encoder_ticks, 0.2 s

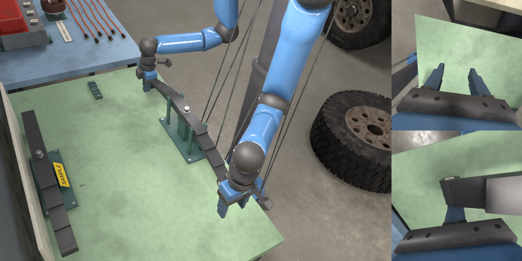R joints 13 -20 109 -6 -87 -12, 300 -288 889, 0 -10 -99, 1 99 -10, 0. L joints 36 -3 112 0 -109 -126, 350 411 992, 0 1 -100, 100 0 0, 58. Torso joints 845. Base. Camera 747 729 1775, -41 -57 -71, -86 50 10
2191,1816,3288,1982,1054,1914,0,2453,2019,3322,2043,803,618,58,845,0,0,2048

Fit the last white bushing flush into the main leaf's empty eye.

2188,1851,3275,1981,1031,1915,40,2452,2020,3321,2043,803,619,58,845,0,0,2048
